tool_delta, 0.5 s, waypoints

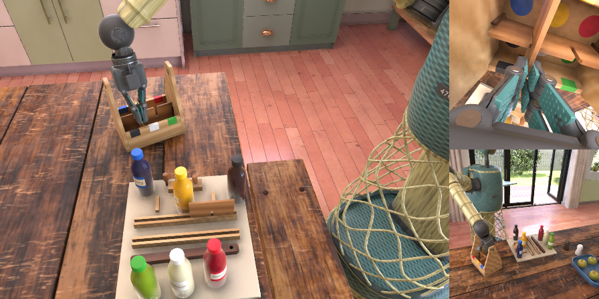R -243 639 768, 13 96 -25, 89 0 46, 4. Camera 741, 0 71 70, 100 0 0

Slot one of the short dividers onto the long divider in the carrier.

R505499516500500500496
